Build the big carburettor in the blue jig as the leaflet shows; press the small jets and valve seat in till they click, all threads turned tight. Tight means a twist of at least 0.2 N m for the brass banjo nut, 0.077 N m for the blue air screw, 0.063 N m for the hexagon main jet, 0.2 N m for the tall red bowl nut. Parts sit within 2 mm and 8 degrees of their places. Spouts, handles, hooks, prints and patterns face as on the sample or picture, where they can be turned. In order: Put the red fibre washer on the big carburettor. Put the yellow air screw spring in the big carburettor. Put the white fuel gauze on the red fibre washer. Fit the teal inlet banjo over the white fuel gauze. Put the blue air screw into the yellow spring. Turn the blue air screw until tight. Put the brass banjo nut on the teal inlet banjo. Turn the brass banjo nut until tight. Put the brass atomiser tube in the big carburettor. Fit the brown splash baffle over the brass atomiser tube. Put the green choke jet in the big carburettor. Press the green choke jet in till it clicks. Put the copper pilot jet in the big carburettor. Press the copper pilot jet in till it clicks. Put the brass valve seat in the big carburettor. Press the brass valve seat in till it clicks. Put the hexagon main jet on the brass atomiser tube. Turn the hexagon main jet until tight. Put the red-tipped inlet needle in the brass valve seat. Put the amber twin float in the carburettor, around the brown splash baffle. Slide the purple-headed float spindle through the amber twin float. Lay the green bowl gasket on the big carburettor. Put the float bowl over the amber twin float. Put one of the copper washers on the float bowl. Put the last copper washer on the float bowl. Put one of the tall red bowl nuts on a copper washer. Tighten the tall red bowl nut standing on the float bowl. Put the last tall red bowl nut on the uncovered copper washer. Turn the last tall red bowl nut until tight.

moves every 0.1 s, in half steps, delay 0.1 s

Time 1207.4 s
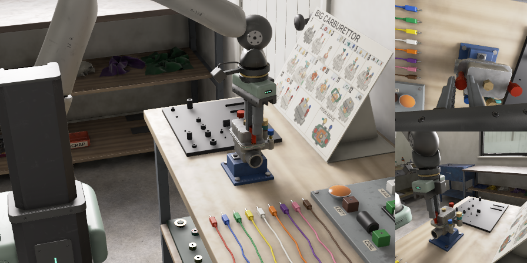C526 R528668586500600500456500590018e445574588

R500498500500500500500
hold
R500498500500498500510
R500498500500494500509
R500498500500484500500
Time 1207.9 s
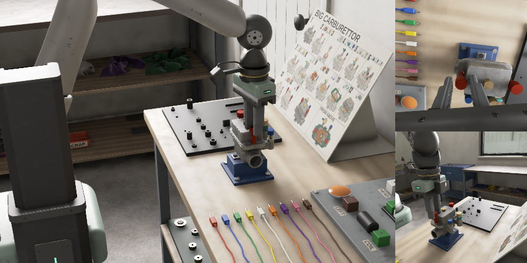C526 R528668586500600500455500589027e445574588

R500500500500448500500
R500502500500410500500
R499500498500394500500
R500500500500390500500
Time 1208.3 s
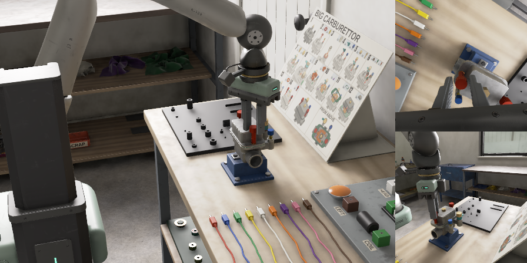C526 R528668586500600500419500558027e445573586

R500500500500390500500e503498476
R500500500500390500500
R500500500500390500500
R500500500500390500500
